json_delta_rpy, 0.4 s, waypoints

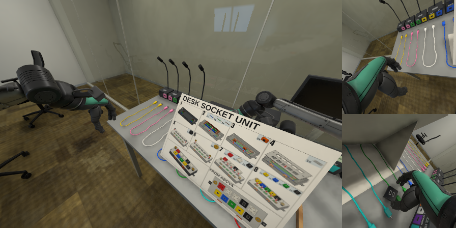R 561 -199 867, 0 0 -100, 20 98 0, 55, tips 15 12 125, 24 81 126, 7 82 126, -10 40 66, -21 39 60. L 457 285 993, -2 1 -100, -100 0 2, 55, tips 15 -12 125, 24 -82 125, 6 -82 125, -10 -40 66, -21 -39 60. Base. Head 5 29. Camera 160 9 1280, 79 8 -61, 9 -100 -1

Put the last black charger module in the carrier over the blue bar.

{"right": {"position": {"x": -1.9, "y": 0.2, "z": -35.2}, "rotation": {"roll": 0.0, "pitch": 0.4, "yaw": 0.0}, "thumb": {"thumb_x": 0.0, "thumb_y": 1.4, "thumb_z": 0.0}, "index": {"index_x": -0.5, "index_y": -1.4, "index_z": 0.0}, "middle": {"middle_x": 0.0, "middle_y": -1.5, "middle_z": 0.0}, "ring": {"ring_x": 0.0, "ring_y": 0.1, "ring_z": 0.0}, "little": {"little_x": 0.2, "little_y": -0.1, "little_z": 0.0}}, "left": {"position": {"x": -0.2, "y": 0.1, "z": 0.2}, "grip": 0.58, "thumb": {"thumb_x": -0.3, "thumb_y": 0.2, "thumb_z": 0.0}, "index": {"index_x": -0.1, "index_y": -0.9, "index_z": 0.1}, "middle": {"middle_x": 0.2, "middle_y": 0.0, "middle_z": 0.4}, "ring": {"ring_x": -0.1, "ring_y": 0.1, "ring_z": 0.0}, "little": {"little_x": 0.3, "little_y": -0.1, "little_z": -0.7}}, "base": {"forward": -0.1, "left": -0.1, "turn_left": 0.0}}
